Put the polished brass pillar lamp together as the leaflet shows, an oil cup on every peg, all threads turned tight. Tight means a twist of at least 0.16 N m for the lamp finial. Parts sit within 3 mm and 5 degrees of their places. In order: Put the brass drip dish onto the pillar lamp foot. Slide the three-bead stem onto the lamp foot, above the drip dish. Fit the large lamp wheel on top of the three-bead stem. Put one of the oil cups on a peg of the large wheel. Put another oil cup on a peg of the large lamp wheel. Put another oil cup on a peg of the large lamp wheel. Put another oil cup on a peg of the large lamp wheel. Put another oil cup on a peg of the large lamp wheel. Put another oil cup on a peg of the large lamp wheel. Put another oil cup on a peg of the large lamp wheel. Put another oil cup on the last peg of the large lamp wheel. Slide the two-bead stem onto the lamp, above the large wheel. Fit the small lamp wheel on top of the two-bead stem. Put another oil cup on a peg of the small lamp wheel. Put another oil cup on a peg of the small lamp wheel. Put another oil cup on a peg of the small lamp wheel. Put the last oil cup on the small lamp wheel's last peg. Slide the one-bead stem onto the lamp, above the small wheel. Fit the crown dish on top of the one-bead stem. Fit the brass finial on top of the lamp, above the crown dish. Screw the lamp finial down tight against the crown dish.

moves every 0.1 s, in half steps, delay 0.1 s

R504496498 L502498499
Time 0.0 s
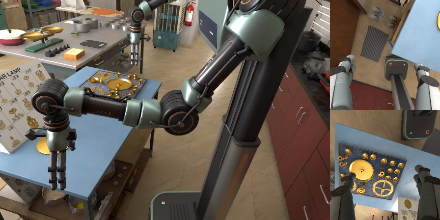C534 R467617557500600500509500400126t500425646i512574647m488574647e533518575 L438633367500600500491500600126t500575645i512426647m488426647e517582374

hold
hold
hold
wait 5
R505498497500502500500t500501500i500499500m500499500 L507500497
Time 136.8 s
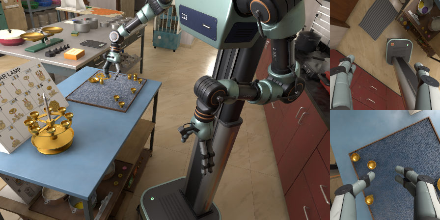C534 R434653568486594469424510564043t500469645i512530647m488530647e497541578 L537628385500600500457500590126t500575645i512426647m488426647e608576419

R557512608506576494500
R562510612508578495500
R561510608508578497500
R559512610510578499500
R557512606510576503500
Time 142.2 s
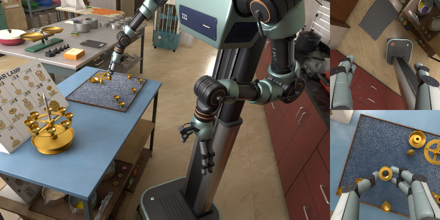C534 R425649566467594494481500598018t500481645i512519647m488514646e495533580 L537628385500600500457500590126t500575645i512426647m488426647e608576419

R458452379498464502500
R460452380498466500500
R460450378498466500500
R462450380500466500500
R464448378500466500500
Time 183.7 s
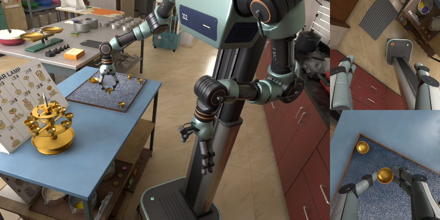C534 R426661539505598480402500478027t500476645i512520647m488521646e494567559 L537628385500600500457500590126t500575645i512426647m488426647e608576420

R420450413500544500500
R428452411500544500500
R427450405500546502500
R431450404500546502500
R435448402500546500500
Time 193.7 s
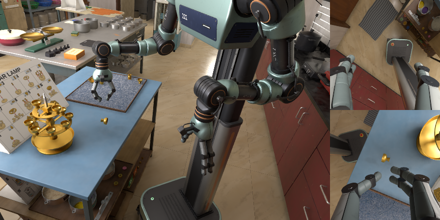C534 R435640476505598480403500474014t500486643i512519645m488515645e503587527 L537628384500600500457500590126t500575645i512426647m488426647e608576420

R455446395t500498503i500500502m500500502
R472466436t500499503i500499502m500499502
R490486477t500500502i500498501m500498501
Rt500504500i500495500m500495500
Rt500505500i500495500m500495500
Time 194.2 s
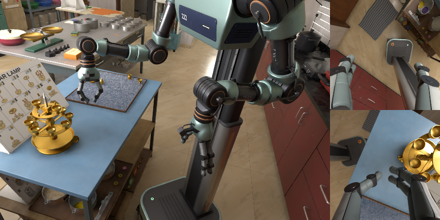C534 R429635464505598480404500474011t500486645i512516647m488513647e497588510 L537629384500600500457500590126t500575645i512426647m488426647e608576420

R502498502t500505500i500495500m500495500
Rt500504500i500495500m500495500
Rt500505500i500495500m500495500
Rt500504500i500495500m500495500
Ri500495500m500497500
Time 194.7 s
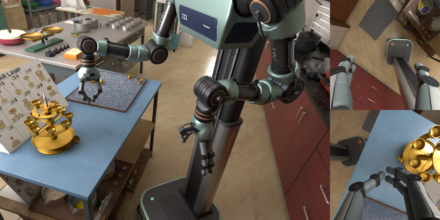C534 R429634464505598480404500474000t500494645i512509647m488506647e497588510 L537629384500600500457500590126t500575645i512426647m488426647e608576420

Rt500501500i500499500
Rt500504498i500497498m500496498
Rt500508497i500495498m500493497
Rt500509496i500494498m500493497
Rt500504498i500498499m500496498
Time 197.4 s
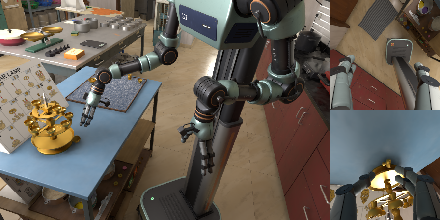C534 R418665462465585461545479413043t500470646i512530647m488530647e508590515 L537628384500600500457500590126t500575645i512426647m488426647e608576420

R490524497495468514500
R489530493495476510500
R487534487496484506500
R489526489498492504500
hold
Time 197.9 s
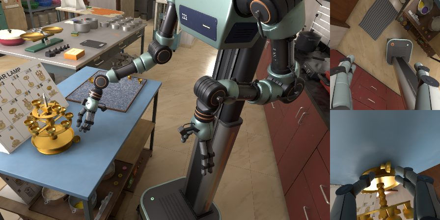C534 R415673459466581451563481425043t500470646i512530647m488530647e501589513 L537628384500600500457500590126t500575645i512426647m488426647e608576420

hold
hold
R504498500
hold
R500502498500498500500
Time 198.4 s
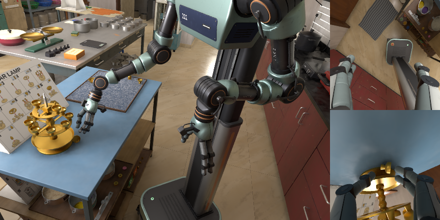C534 R415673459466581451563481425043t500470646i512530647m488530647e501589513 L537628384500600500457500590126t500575645i512426647m488426647e608576420

R495512490500496500500
R491520485500494500500
R489522483500492500500
R491522485500494500500
R493518488
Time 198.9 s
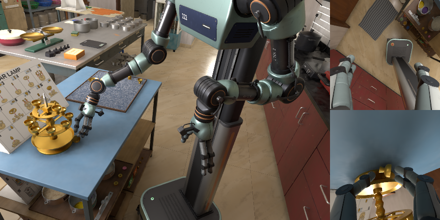C534 R413679455469580449567481428043t500470646i512530647m488530647e493588507 L537628384500600500457500590126t500575645i512426647m488426647e608576420

R495512490
R497510492
R497510492
hold
hold
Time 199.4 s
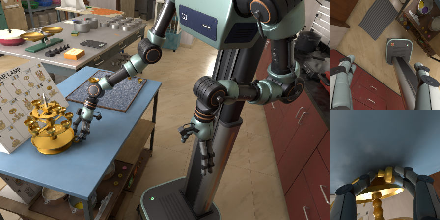C534 R411682453469580449567481428042t500470646i512530647m488530647e489586504 L537628384500600500457500590126t500575645i512426647m488426647e608576420

hold
Rt500499500
hold
R502500502
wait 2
Rt500505500i500495500m500495500
hold
Rt500505500i500495500m500495500
Rt500505500i500495500m500495500
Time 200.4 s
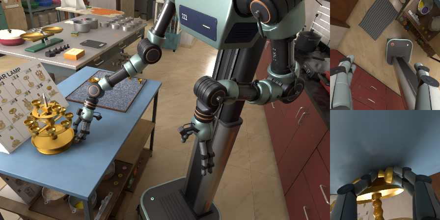C534 R412682454469581450567481428034t500474645i512525647m488525647e489586504 L537628384500600500457500590126t500575645i512426647m488426647e608576420

R502498500t500505500i500495500m500495500
Rt500505500i500494500m500495500
Rt500499500i500500499m500495500
Rt500499500m500495500
Rm500495500
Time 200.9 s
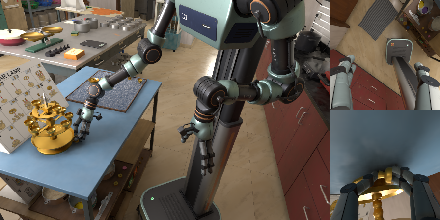C534 R412682454469581449567481428027t500477646i512523647m488518647e489586504 L537628384500600500457500590126t500575645i512426647m488426647e608576420

Rm500495500
Rm500495500
Ri500501501m500495500
Rm500494500
Rm500494499
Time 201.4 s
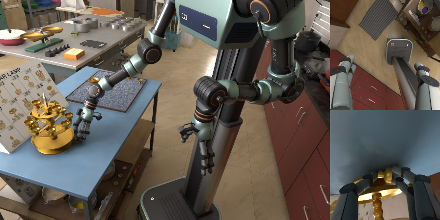C534 R412682454469581449567481428024t500477646i512525647m488511647e489586504 L537628384500600500457500590126t500575645i512426647m488426647e608576420

Rm500494500
Rt500502499i500498499m500499499
Rt500506499i500495499m500498499
Rt500509497i500494498m500497498
Rt500506498i500495499
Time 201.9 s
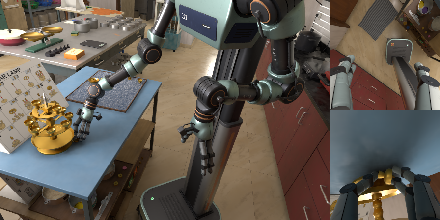C534 R412682454469581449567481428020t500478645i512524647m488508647e489586504 L537628384500600500457500590126t500575645i512426647m488426647e608576420

Rt500506498m500496498
Ri500494499
hold
Rm500496499
R504498502
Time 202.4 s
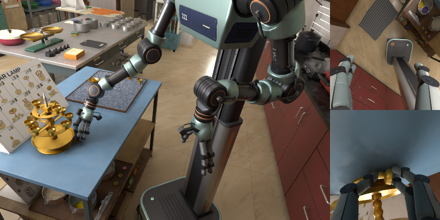C534 R412682453469581449567481428020t500479645i512523647m488508646e489586504 L537628384500600500457500590126t500575645i512426647m488426647e608576420

R515496507
R525496512
R536492522
R538482528500498500500
R541476541504496500500
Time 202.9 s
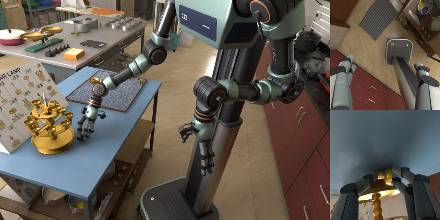C534 R418680458469581450568481429020t500479645i512523647m488508646e498589510 L537628384500600500457500590126t500575645i512426647m488426647e608576420

R538472554508492499500
R526480558516486497500
R512490559522480497500
R506496558526476496500
R504498554526476496500
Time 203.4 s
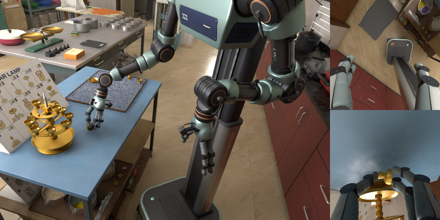C534 R425676474478589460577491437020t500479645i512523647m488508646e504588521 L537628384500600500457500590126t500575645i512426647m488426647e608576420

R501496552526478496500
R504496556526476496500
R506496554526478496500
R504496554526478496500
R504498554526476496500
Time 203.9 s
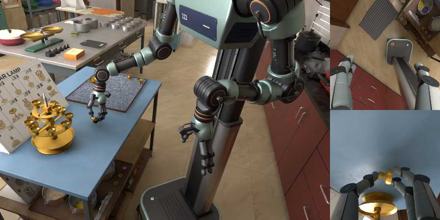C534 R425676489488597479589501455020t500479645i512523647m488508646e501587525 L537628384500600500457500590126t500575645i512426647m488426647e608576420

R503500552526478496500
R503506546522480497500
R505512538518484497500
R503518520510492499500
R504522506
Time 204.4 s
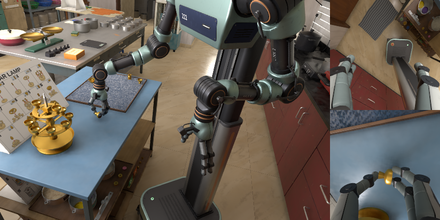C534 R426679501493600495595505470020t500479645i512523647m488508646e499586525 L537628384500600500457500590126t500575645i512426647m488426647e608576420

R502516500
R500510498
R502506500
hold
R502504500
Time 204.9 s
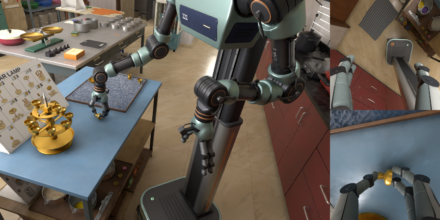C534 R426681501493600495595506470019t500478645i512523647m488507646e498587524 L537628384500600500457500590126t500575645i512426647m488426647e608576420

R500504500502500500500
hold
hold
Rt500504499i500498499m500498499
Rt500501500i500500499m500499500
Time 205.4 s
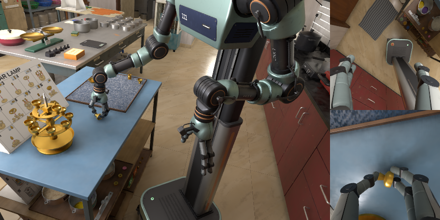C534 R426682501493600496595506471016t500480645i512520646m488507646e498587523 L537628384500600500457500590126t500575645i512426647m488426647e608576420

Rt500499500i500502500m500501500
Rt500497500i500504501m500502500
Rt500496500i500505501m500503500
R502498500t500495500i500505500m500505500
Rt500488500i500512500m500520500
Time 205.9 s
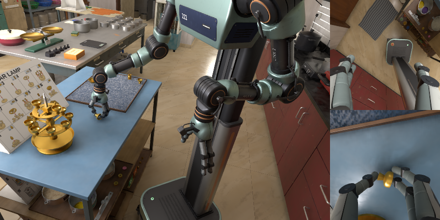C534 R426682501493600496595506470025t500476645i512525647m488511646e498587523 L537628384500600500457500590126t500575645i512426647m488426647e608576420

Rt500489500i500509500m500521500
Rt500492500i500505500
Rm500508500
R502492500t500501500
R502466500498502500500
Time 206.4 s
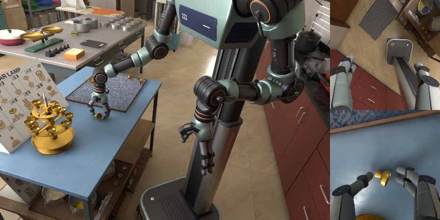C534 R426682501493600496595506470050t500465645i512532647m488531647e498587523 L537628384500600500457500590126t500575645i512426647m488426647e608576420

R502446500496510502500
R504456500488532505500
R508480499480552507500
R508490499479560509500
R506494500481558511500
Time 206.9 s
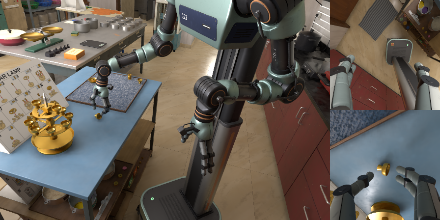C534 R427673500485598488579505439048t500466645i512532647m488531647e505585533 L537628385500600500457500590126t500575645i512426647m488426647e608576420

R506496500483556513500
R506498498485554515500
R506498498487554517500
R504498498491550517500
R506498498491548517500
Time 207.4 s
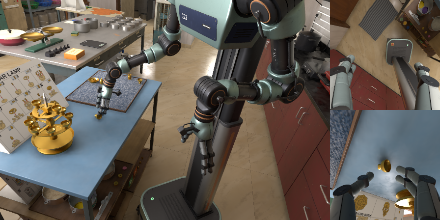C534 R428672500464593488538503408048t500466645i512532647m488531647e515585535 L537628384500600500457500590126t500575645i512426647m488426647e608576420

R504498498493546516500
R504498496495544516500
R504498496497542516500
R506498498499542516500
R504498498499542516500
